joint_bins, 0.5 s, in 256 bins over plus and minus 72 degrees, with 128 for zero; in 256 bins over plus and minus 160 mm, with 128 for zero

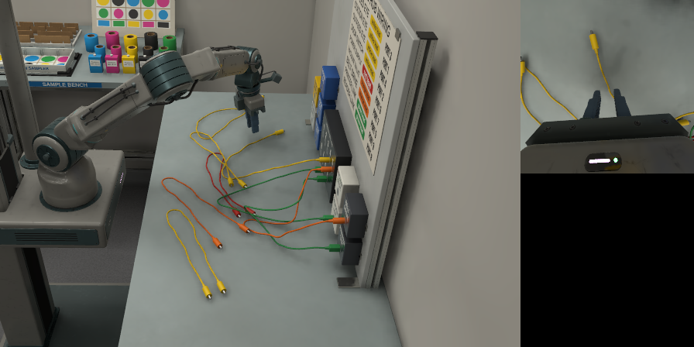R joints 21 49 71 97 -55 66 41, 564 224 64, 13 5 -99, 38 -92 0, 24. Torso joints 444. Base. Camera 495 -1257 968, 5 81 -59, 100 -3 4

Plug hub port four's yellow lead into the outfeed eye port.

129 124 131 126 122 118 125 65 128 128 128 128
